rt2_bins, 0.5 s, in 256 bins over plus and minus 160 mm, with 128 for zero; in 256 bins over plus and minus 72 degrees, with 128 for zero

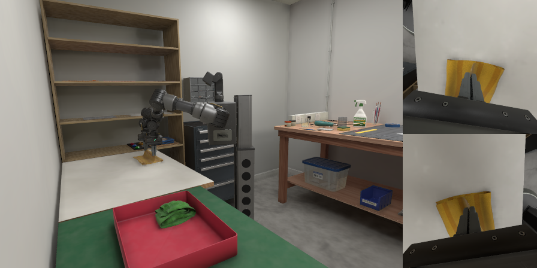R 629 -164 58, 4 3 -100, -86 -51 -5, 2. L 525 13 59, 5 3 -100, 86 51 5, 2. Base. Camera 163 1585 461, 1 -99 -17, -100 -1 -3

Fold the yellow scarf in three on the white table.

0 113 119 103 126 132 128 253 113 119 103 126 132 128 243 128 128 128
